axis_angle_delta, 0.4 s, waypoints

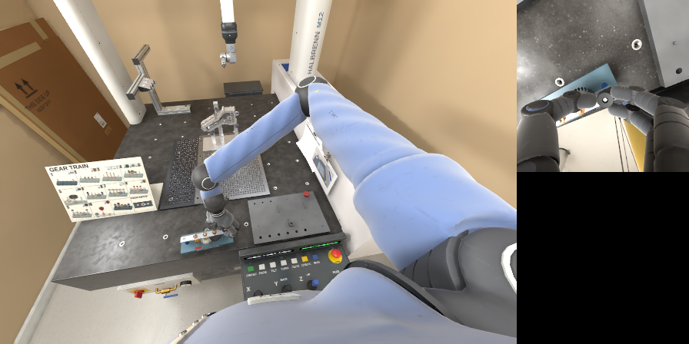R 512 26 66, 0 0 -100, -58 -81 -1, 18, tips 0 -20 158, 15 21 160, -15 20 160. Base. Camera 133 -25 872, 63 -19 -75, -28 -96 0

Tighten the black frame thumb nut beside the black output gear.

position: -0.1 -0.2 0.0; rotation: 0.01 0.01 -1.00 44.5; gripper: 0.0; thumb: 0.0 0.5 -0.3; index: 0.0 -0.6 -0.3; middle: 0.0 -0.6 -0.2
base: 0.0 0.0 0.0
